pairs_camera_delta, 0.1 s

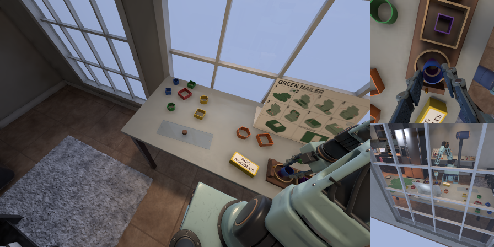R 478 206 607, -1 57 82, 6 82 -57, 40. Base. Camera 710, 0 -57 -82

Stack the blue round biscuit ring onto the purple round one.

position x=+0 y=+7 z=+10 grip=-10 | base forward=+0 left=+0 turn_left=+0.0
